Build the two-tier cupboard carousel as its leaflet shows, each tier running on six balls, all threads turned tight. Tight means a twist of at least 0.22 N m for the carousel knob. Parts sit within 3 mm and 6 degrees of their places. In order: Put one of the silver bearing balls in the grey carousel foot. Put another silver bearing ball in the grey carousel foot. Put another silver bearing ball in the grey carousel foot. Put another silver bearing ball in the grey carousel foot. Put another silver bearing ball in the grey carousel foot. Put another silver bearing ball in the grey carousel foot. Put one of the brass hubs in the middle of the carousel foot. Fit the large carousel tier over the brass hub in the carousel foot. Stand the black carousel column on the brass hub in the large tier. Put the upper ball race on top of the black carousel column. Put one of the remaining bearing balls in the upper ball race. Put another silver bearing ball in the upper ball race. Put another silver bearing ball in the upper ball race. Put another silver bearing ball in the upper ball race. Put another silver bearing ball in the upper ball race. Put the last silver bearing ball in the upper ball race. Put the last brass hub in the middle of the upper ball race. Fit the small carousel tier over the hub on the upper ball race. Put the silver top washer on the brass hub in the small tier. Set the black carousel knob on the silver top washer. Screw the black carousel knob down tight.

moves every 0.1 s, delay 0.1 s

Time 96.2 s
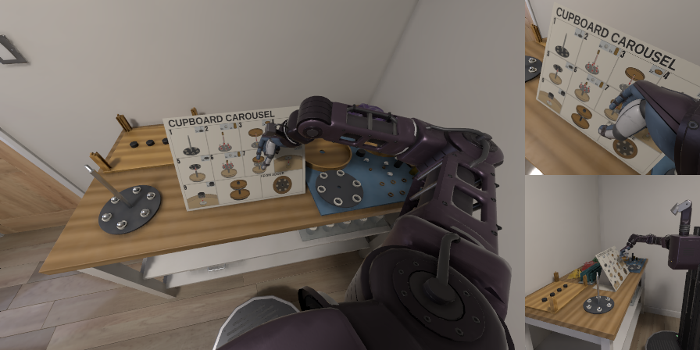C549 R503585341463591479472510595020t512516605i513562606m505536562r492534555l482533550e590554307 E474549

R557498509500517499500e529494460
R558500507501518499500e526494458
R558501506501518499500e523494458
R559502505501518499500e519491457
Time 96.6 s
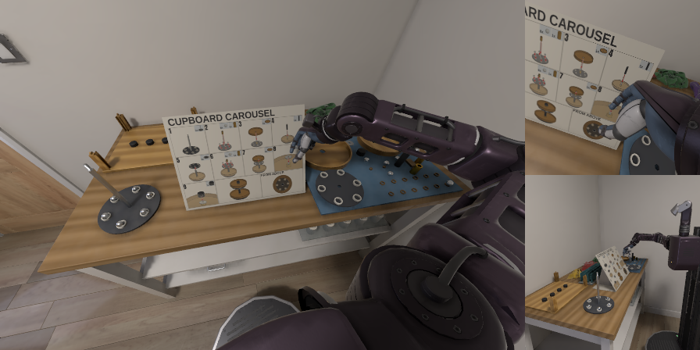C549 R527584346460591488496511599020t512516605i513562606m505536562r492534555l482533550e602549291 E474549

R558503504502518499500e517493457
R558504503503518499500e513494459
R558505503503519499500e510495462
R558507503503519499500e507495466
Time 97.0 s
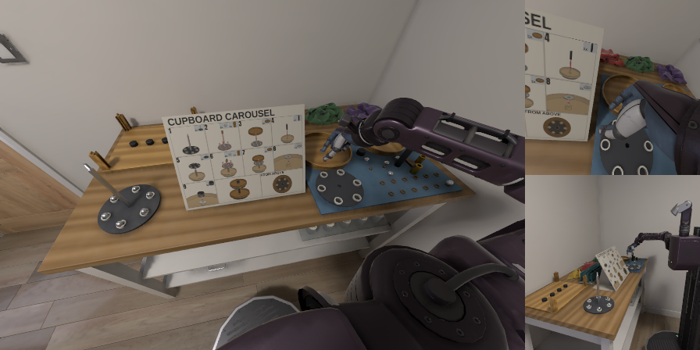C549 R550585348459591501521508597020t512516605i513562606m505536562r492534555l482533550e609547274 E474549

R558508503503519500500e505495469
R557508503503519500500e503496474
R557509503503519500500e502500479
R557510504503519500500
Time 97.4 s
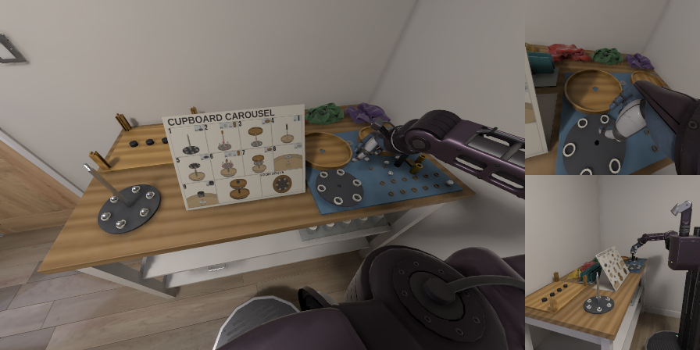C549 R574588350461591515546505589020t512516605i513562606m505536562r492534555l482533550e611545261 E474549

R557511505503519500500
R556511506502520500500
R555511507502520500500
R555513508502520500500
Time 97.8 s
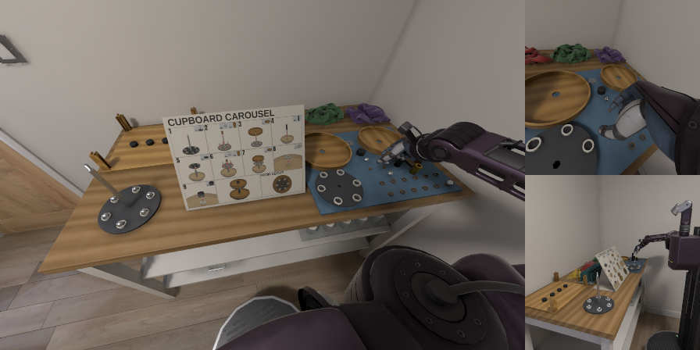C549 R598593352466590528568502574020t512516605i513562606m505536562r492534555l482533550e612545256 E474549

R555514508502519500500e500507509
R555514509502520500500e500510512
R555515509502520500500
R552516510502520500500
